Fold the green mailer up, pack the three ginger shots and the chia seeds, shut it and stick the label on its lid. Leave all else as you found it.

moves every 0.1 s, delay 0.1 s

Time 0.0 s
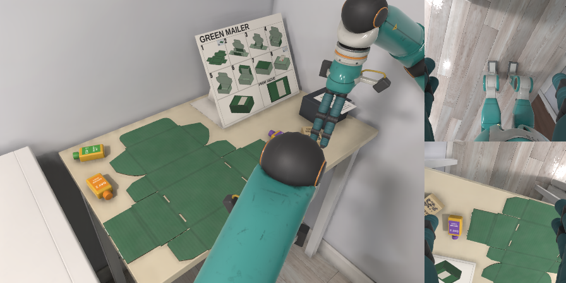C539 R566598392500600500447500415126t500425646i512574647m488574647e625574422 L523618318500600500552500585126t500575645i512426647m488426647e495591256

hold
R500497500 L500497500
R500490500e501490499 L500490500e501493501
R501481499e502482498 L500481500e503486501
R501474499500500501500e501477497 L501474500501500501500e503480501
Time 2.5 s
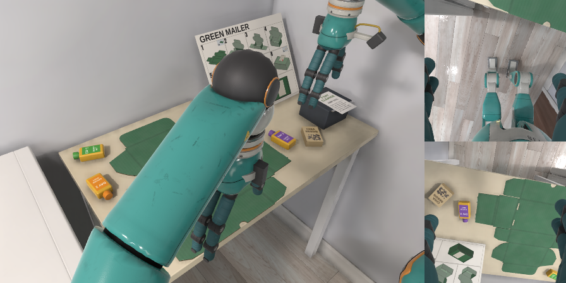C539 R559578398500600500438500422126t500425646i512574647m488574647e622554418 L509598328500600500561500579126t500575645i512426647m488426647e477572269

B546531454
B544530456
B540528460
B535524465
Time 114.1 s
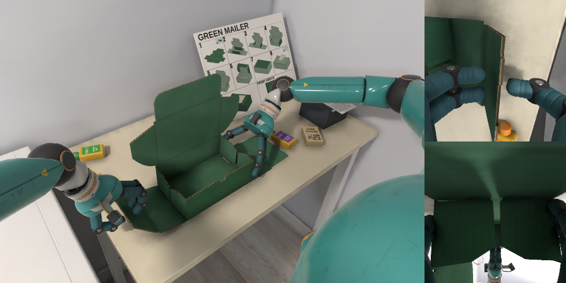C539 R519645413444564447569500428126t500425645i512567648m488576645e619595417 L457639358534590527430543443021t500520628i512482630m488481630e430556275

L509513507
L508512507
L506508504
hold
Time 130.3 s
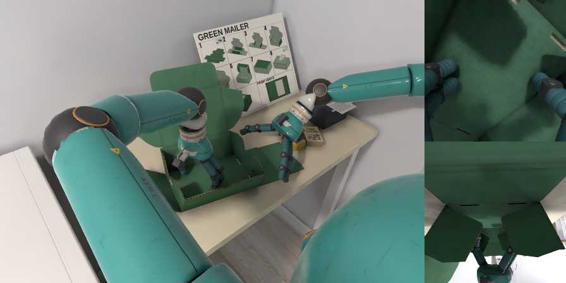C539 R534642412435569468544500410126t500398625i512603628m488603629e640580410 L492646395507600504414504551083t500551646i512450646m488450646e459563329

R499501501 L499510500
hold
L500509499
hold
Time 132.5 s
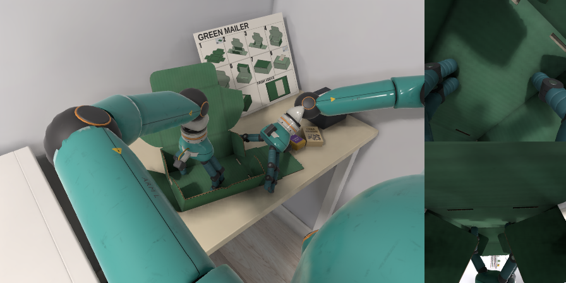C539 R525648408431564466544500410126t500398625i512603628m488603629e634589413 L492647395505600505414502551083t500551646i512450647m488450646e459563330

hold
hold
R500499502t500504504i500495503m500495503
R501498502t500512510i500486508m500486508
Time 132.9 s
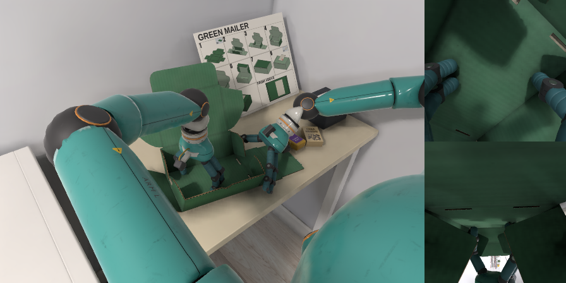C539 R524648407431564466544500410126t500398625i512603628m488603629e634589413 L492647395505600505414501551083t500551646i512450646m488450646e459563330

R501498502t500512510 Lt500504500
R500499501500500499500t500504503i500488508m500489507
R500499501t500498498i500488509m500502499
R500498502500500499500i500489508 Li500499501
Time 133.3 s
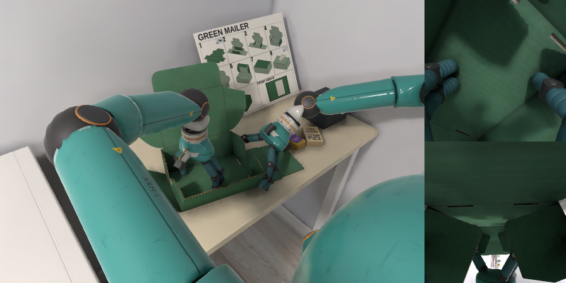C539 R524647408431564466544501410126t500406633i512590636m488591635e634588413 L492647395505600505414501551083t500551645i512450646m488450646e459563330

R500498502500500498500t500501501i500495503m500498501
R500499502t500511507i500496501m500489506 Lt500504501
R500499502501500499500t500520511i500490503m500481509
R500498502501500499500t500525512i500483505m500478510
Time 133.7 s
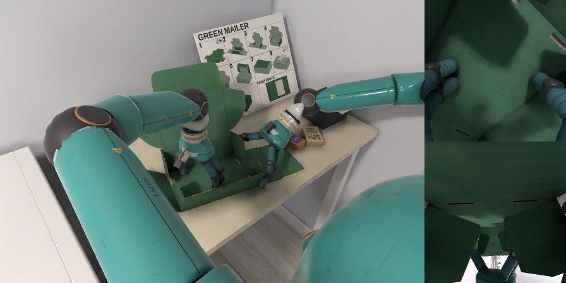C539 R525646408432565467544500410126t500405632i512580643m488591636e634587413 L492647395505600505414502551083t500551645i512450647m488450646e459563330

R500499501
R499499501500500499500t500519508i500480506m500483507
R499499502500500498500t500522508i500475507m500482507
R499499502t500522508i500475507m500482507
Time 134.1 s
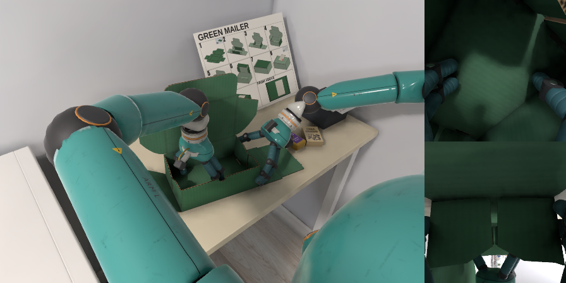C539 R526645408433567467544501410126t500423642i512571646m488574644e634586413 L492647395505600505414502551083t500551646i512451647m488450646e459563330

Rt500523508i500476506m500481507 Li500498500
Rt500518507i500482504m500484506
Rt500511504i500489502m500489504
Rt500507503i500494501m500492503
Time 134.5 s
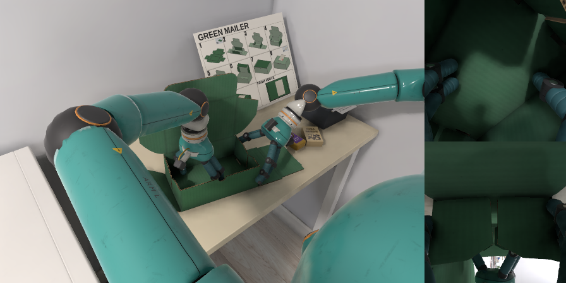C539 R526644409434568467545501411126t500423644i512565649m488574646e634585413 L492647395505600505414502551084t500551646i512451647m488450646e459563330

Rt500505502i500504499m500494502
Ri500501501 Lt500503500
Ri500498502
Rm500492503
Ri500499501
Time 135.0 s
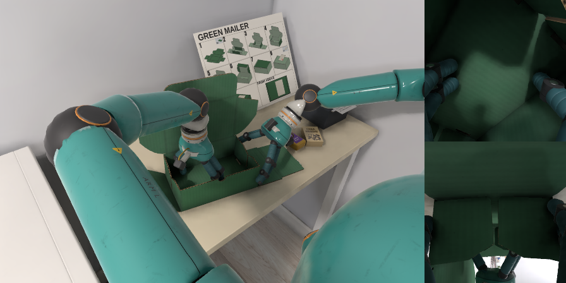C539 R526644409434568468545501411126t500422644i512567649m488576646e634585413 L492647395505600505414502551084t500552646i512450647m488450646e459563330

Ri500501500 Li500497499
hold
Lt500502500
Ri500502499 Li500501500
Ri500502498 Lt500501501
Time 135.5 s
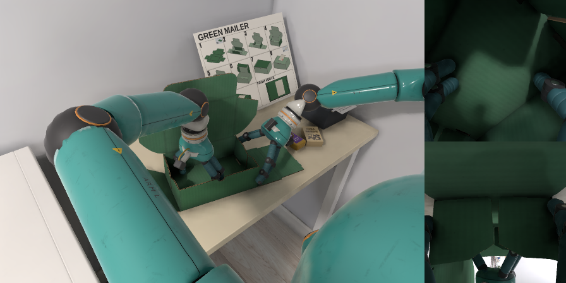C539 R526644409434568467545500411126t500422644i512567650m488576646e634585413 L492647395505600505414502551086t500553645i512448646m488450646e459563330

Ri500503497 Lt500500501i500502501
Ri500504497
Li500503501
Ri500502500 L499508499t500499501
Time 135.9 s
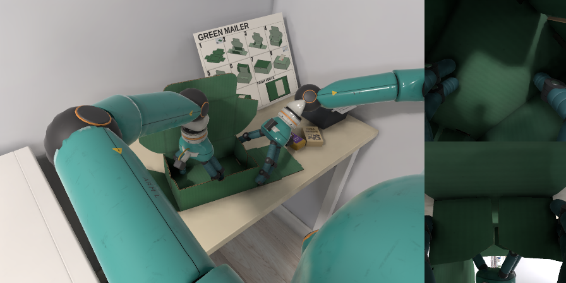C539 R526644409434568468544501410126t500422644i512570647m488576646e634585413 L492647395505600505414502551086t500553645i512448646m488450646e459563330

L499505499
L500501500t500498501
L500497500
L500491500499501498500i500500499
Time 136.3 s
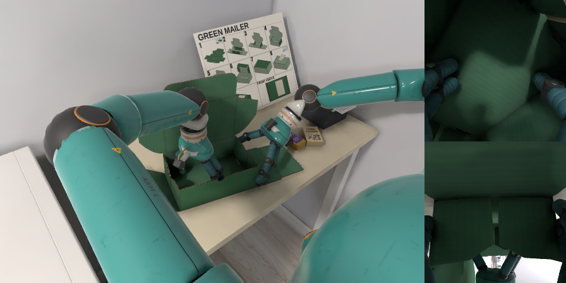C539 R526644409434568468544500410126t500422644i512571647m488576646e634585413 L492646396506600504414503552085t500553646i512451647m488450646e459563330

L500474498
L501459496t500500499
L499455494i500499500
L493458491499499499500
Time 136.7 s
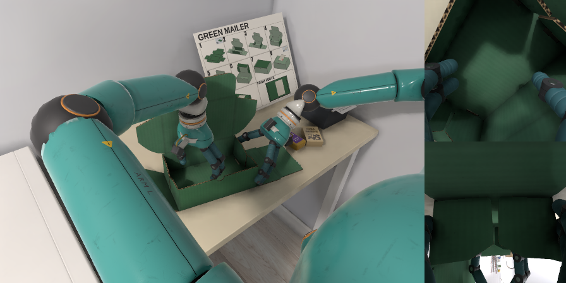C539 R525644409434568468544500410126t500422644i512571647m488576646e634585413 L492634394507600504415504552083t500551646i512451646m488450646e458557327

L483466486500496498500
L474474481500493497500
L470481479499490497500e479487472
L470485482499488496500e481490473
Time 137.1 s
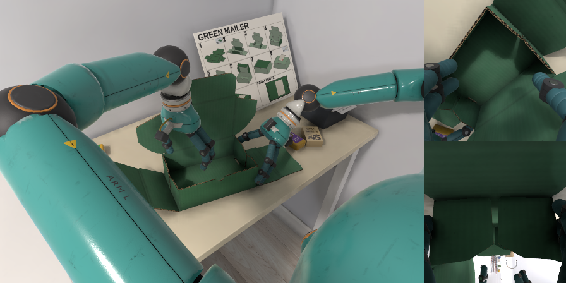C539 R525644409434568468544500410126t500422644i512571647m488576646e634585413 L484620387510599505411507546084t500551645i512450646m488450646e451549318

L472488487499486496500
L473491489498485496500
L474493490498484496500
L474492491498483496500
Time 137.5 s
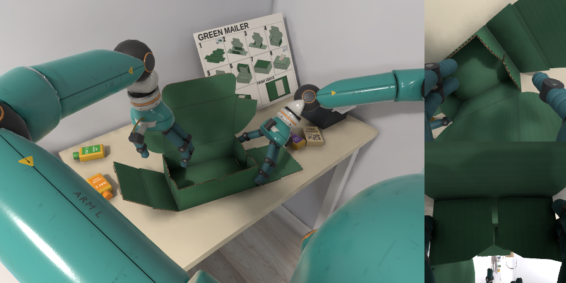C539 R525644409434568468544500410126t500422644i512571647m488576646e634585413 L472614381515599506404513525084t500551645i512450646m488450646e444546307

L474492491498483496500
L476492491499485497500
L485495494499491498500
hold
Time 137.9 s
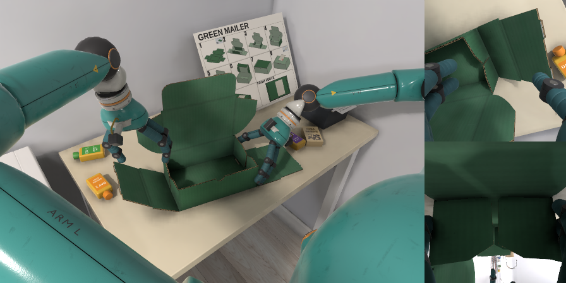C539 R525644409434568468544500410126t500422644i512571647m488576646e634585413 L462611377519598509402518502084t500551645i512450646m488450646e440546299

L500501501
hold
L499501500500499500500t500496500i500505500m500505500
L495503499500496498500t500495500
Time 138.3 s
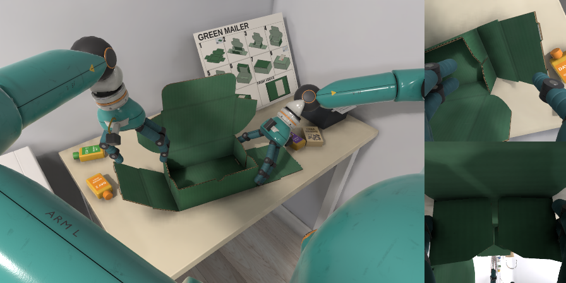C539 R525644409434568468544500410126t500422644i512571647m488576646e634585413 L462611377519598508402519501084t500551645i512450646m488450646e440546299

L492506499499493496500i500506500m500505500
L490508499499491495500i500506497m500505497
L490507498499491494500t500498500i500505495m500505495
L490507498499491494500i500505493m500506493
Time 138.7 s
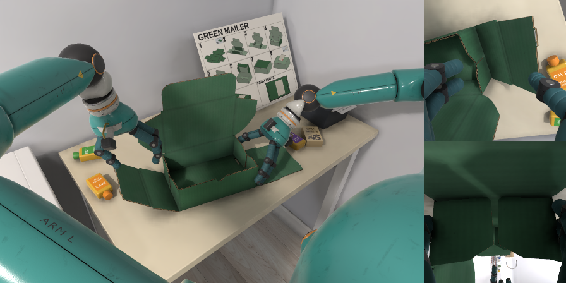C539 R525644409434568468544500410126t500422644i512571647m488576646e634585413 L459613376523597510403524492073t500547645i512457646m488456646e438548297

L490507498499491494500t500497497i500504493m500505493
L490508498499491494500t500495494i500504493m500504493
L490508498499491495500t500495493i500504493m500504493
L490508498499491495500t500495493i500504494m500504494
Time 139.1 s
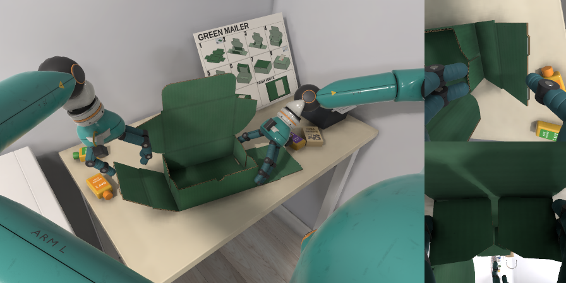C539 R525644409434568468544500410126t500422644i512571647m488576646e634585413 L454616375531594512408533477060t500542641i512464636m488464636e436551294

L490509498499491495500t500496494i500505496m500505496
L492512499500492494500t500497495i500505498m500505498
L493516499500494493500t500497495i500504499m500504499
L495521499502497492500t500497495i500505499m500506499
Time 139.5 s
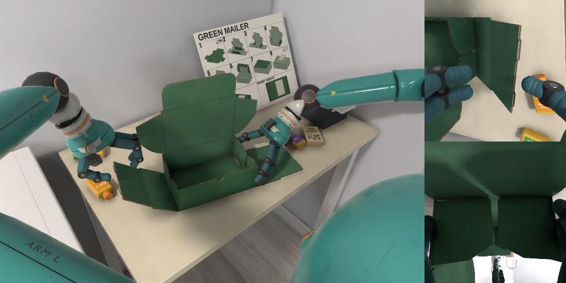C539 R525644409434568468544500410126t500422644i512571647m488576646e634585413 L451621374537591516415541466049t500536633i512470631m488470631e434554292

L497523499503499491500t500496497i500505500m500505500
L499519500502499493500t500496499i500505500m500505500
L501512501501500497500t500496500i500505500m500505500
L503509501501500499500t500497500i500505500m500505500
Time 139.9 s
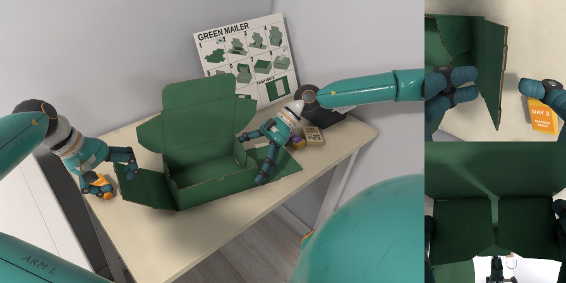C539 R525644409434568468544500410126t500422644i512571647m488576646e634585413 L450629374547586520421551466038t500532630i512476631m488476631e432562290

L502509501501500499500t500494500i500505500m500505500
L502508501501500498500t500494500i500505500m500505500
L502507501t500495500i500505500m500505500
L501505500t500495500i500505500m500505500
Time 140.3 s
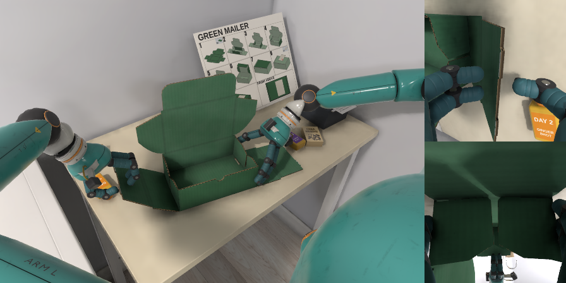C539 R525644409434568468544500410126t500422644i512571647m488576646e634585413 L451633374548585521422553466026t500525630i512481630m488482631e432564291

Lt500496500i500505500m500505500
Lt500495500i500505500m500505500
Lt500495500i500505500m500505500
Lt500495500i500505500m500505500
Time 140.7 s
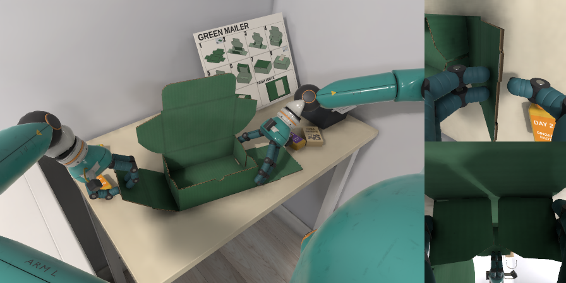C539 R525644409434568468544500410126t500422644i512571647m488576646e634585413 L451634374548585521422553466017t500521630i512487631m488487631e432565291

Lt500495500i500505500m500505500
Lt500495500i500505500m500505500
Lt500495500i500505500m500505500
Lt500495500
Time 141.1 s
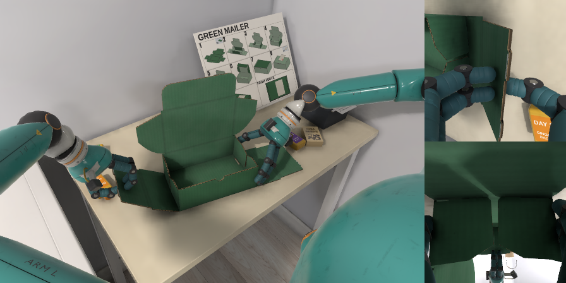C539 R525644409434568468544500410126t500422644i512571647m488576646e634585413 L451634374548585521422553466004t500514630i512493631m488493631e432565291

Lt500497497i500502498m500503498
Lt500489492i500508494m500509494
Lt500483487i500514490m500514490
Lt500482486i500516489m500516488
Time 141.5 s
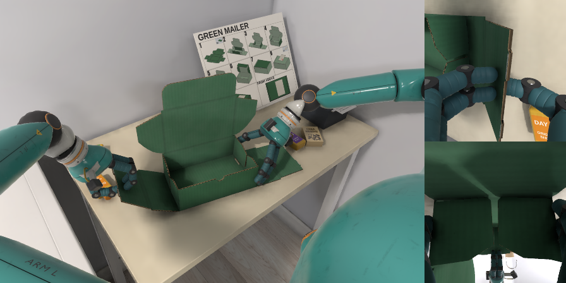C539 R525644409434568468544500410126t500422644i512571647m488576646e634585413 L451634374548585521422553466000t500512629i512494630m488494631e432565291

Lt500482487i500517489m500517488
Ri500497502 Lt500483489
hold
Lm500517488
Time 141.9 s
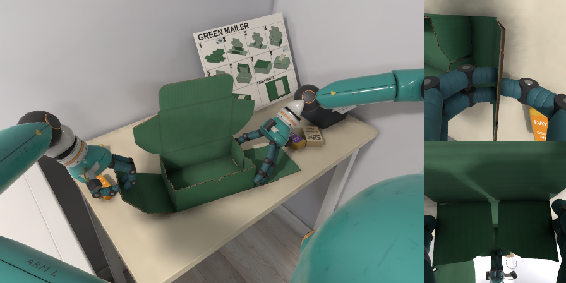C539 R525645409434568467544500410126t500424644i512570648m488574646e634585413 L451634374549585521422553466000t500510628i512495630m488495631e432565291

hold
L501500501499500502500e502494503
L505497502497500508500
L509494503495500513500
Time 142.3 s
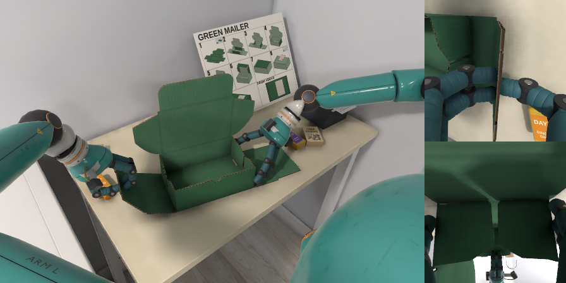C539 R525645409434568467544500410126t500424644i512568649m488574646e634585413 L451633374547586520421551466000t500510628i512495630m488495631e432564291

L511493503494500515500
L511494503494500515500
R499500500 L511496503494500515500
R498500499 L512499504494500515500
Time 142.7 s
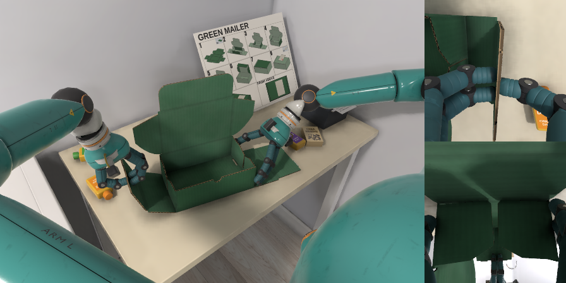C539 R525645409434568467544500410126t500424644i512568649m488574646e634585413 L455631376527596512412529462000t500510628i512495630m488495631e436555296

R498500499 L512500504494501516500
R497500499 L512501504494501515500
L513502505494500515500
R496500498 L514503505494500515500
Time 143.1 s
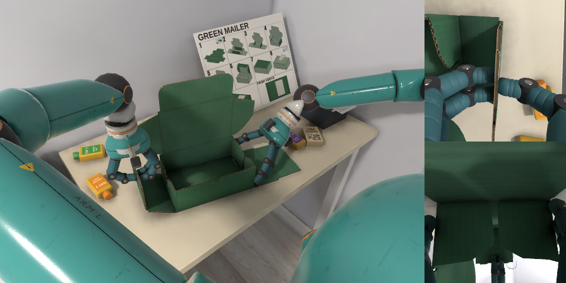C539 R525645409434568467544500410126t500424644i512568649m488575646e634585413 L458630377504600502408505460000t500510628i512495630m488495631e442548305

L515504505494500515500
R496500498500500500500 L515505505494500514500
L515505505494501514500t500484489i500517487m500518486
L514505505495501512500
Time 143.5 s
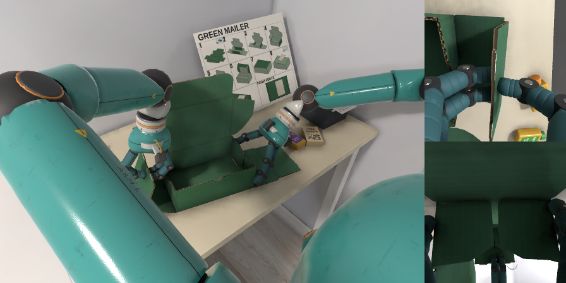C539 R525645409434568468544500410126t500423644i512568649m488575646e633585413 L463631379481598492410480461000t500510628i512495631m488495631e452544317

L509504503497500507500
hold
hold
Ri500499499
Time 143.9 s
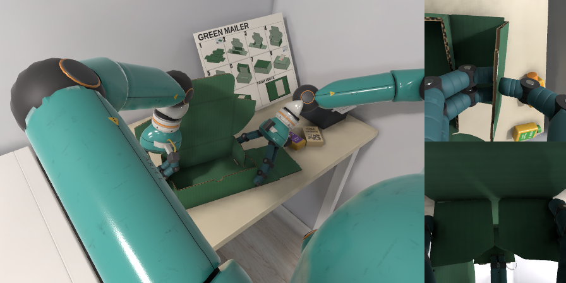C539 R525645409434568468544500410126t500423644i512568649m488576646e633585413 L465631380471595488413469462000t500511628i512496631m488496631e459544323

hold
hold
Ri500501500 L499499499502501493500t500488493i500511492m500511491
L494496498504501488500t500497498i500503498m500503498
L490496497505500486500t500501500i500499500m500499500e477500477
